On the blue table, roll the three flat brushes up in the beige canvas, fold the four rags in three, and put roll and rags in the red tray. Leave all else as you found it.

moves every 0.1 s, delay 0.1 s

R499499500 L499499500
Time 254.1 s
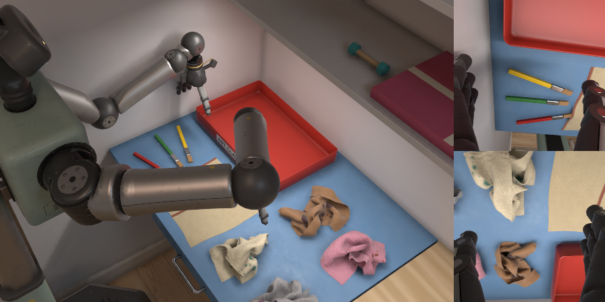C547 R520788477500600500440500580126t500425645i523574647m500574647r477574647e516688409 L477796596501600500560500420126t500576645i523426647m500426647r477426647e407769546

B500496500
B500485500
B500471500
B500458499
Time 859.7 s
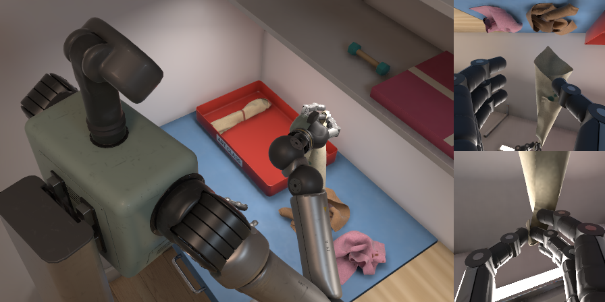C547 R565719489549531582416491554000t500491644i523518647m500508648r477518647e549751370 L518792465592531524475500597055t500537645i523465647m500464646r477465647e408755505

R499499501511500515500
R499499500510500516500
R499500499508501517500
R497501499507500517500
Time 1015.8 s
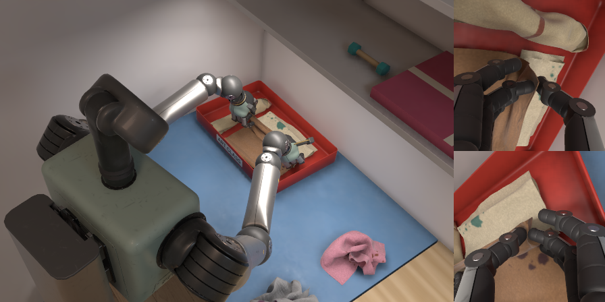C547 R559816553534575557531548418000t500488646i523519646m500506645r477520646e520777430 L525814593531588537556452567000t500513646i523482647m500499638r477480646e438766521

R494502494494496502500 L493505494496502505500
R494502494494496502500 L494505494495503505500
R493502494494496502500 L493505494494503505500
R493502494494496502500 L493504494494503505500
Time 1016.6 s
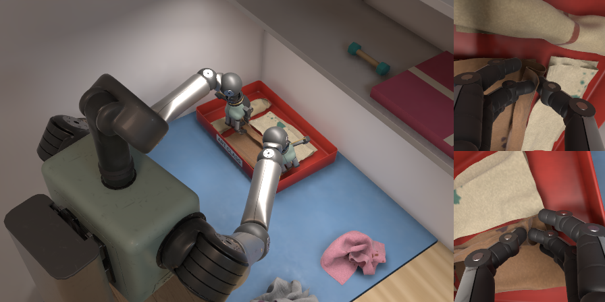C547 R553819549524586545539534415000t500488646i523519646m500506645r477520646e519775433 L520820590520596520568471568000t500513646i523482647m500499638r477480646e445758523

R494501494495497501500 L494503494494503506500
R494501494496496501500 L494503495494503506500
R494502495496496501500 L495503494495503506500
R495502495496497501500 L495503494495503506500
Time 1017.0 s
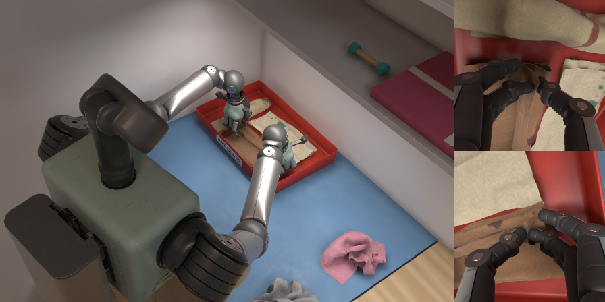C547 R551821547520589540543529415000t500488646i523519646m500506645r477520646e518774434 L517822588513599511573483566000t500513646i523482647m500499638r477480646e450751525

R495501495496497501500 L495502495495503506500
R496501495496497501500 L495502495496503505500
R497500496498498501500 L496500495498502504500
hold
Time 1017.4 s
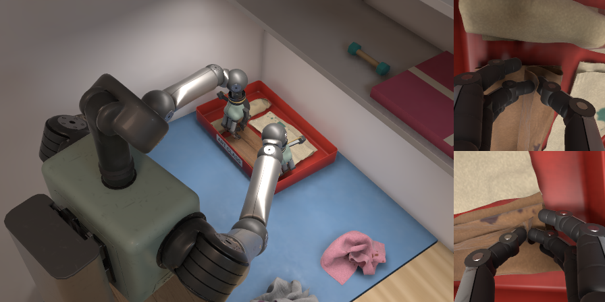C547 R549822545517592536546525415000t500488646i523519646m500506645r477520646e518773435 L515824587505600504577494564000t500513646i523482647m500499638r477480646e454743526

L499498497
hold
hold
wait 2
L498498496
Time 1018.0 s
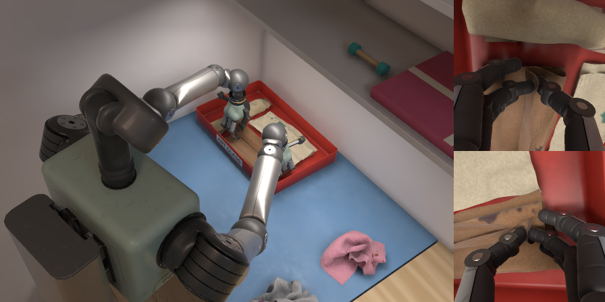C547 R549822545517592536547525415000t500488646i523519646m500506645r477520646e518773435 L515824587504600504577495564000t500513646i523482647m500499638r477480646e455743526

hold
hold
hold
R496499496499500500500 L498498497498501501500
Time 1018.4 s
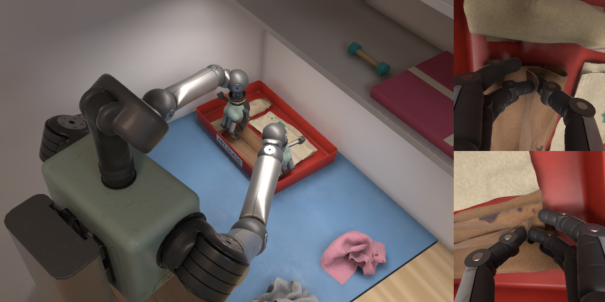C547 R549822545517592536547525415000t500488646i523519646m500506645r477520646e518773435 L515824586504600504577495564000t500513646i523482647m500499638r477480646e454743526

R492499493 L496497496497501503500
R490499492 L496496495497501503500
R492499493 L496497494498501503500e505496498
R495499495 L497498495499501502500e503500498
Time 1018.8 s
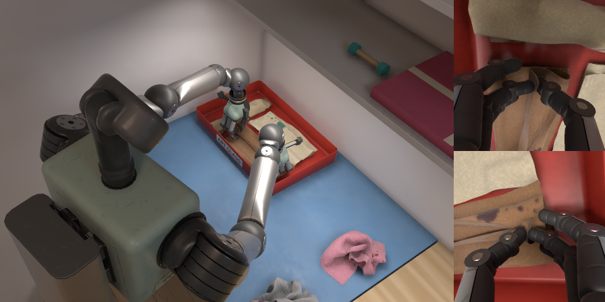C547 R545822543517592535546524415000t500488646i523519646m500506645r477520646e516776433 L514824586500600499578500563000t500513646i523482647m500499638r477480646e457739526

Le502500499
hold
hold
hold
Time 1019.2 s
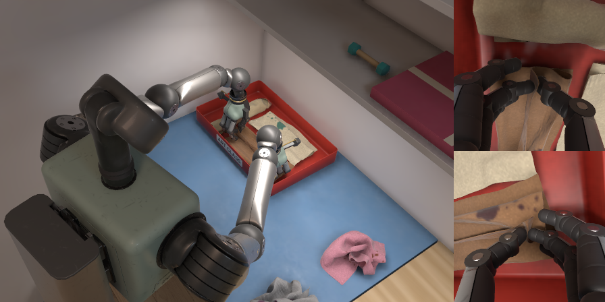C547 R545822542517592535546524415000t500488646i523519646m500506645r477520646e516776432 L514824585499600499578502562000t500513646i523482647m500499638r477480646e457739526

L498497497500500500500
Lt500496499m500492504
hold
Lm500492504
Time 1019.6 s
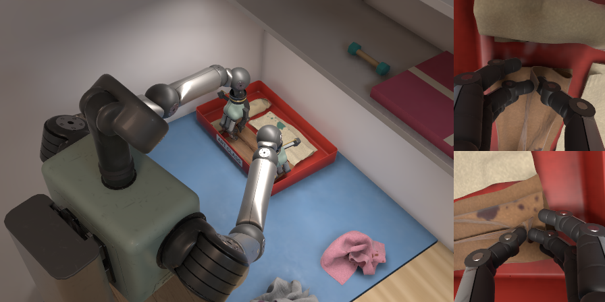C547 R545822542517592535547524415000t500488646i523519646m500506644r477520646e516776432 L514824585499600499578502562000t500512646i523482647m500494640r477480646e457739526

Lm500492503
Lm500492503
Lm500493503
Lm500495502
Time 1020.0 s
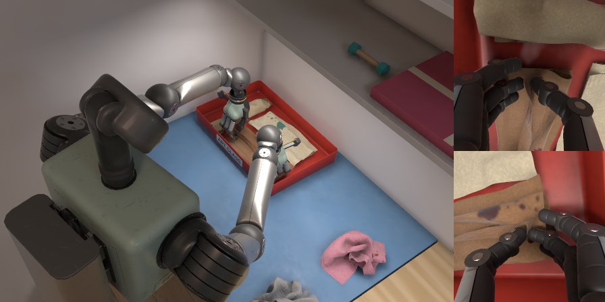C547 R545822542517592535547524415000t500488646i523519646m500506644r477520646e516776432 L514824585499600499578502562007t500510645i523482647m500485644r477480646e457739526

Lm500496502
Lm500497502
hold
hold
hold
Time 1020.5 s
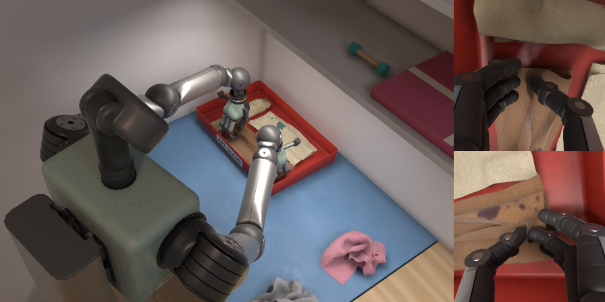C547 R545822542517592535547524415000t500488646i523519646m500506644r477520646e516776432 L514824585499600499578502562011t500510645i523482647m500481647r477480646e457739526

hold
hold
hold
hold
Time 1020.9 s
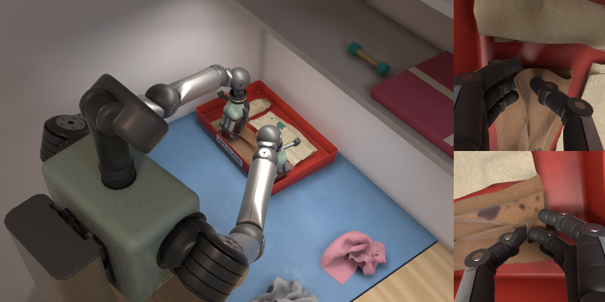C547 R545822542517592535547524415000t500488646i523519646m500506644r477520646e516776432 L514824585499600499578502562011t500510645i523482647m500481647r477480646e457739526

hold
R499499498 L497496496e499504499
R498499497 L496494495500500501500e497508498
R497499496 L495491494e497508499
R496500496500500499500 L494489493499500501500e497507499
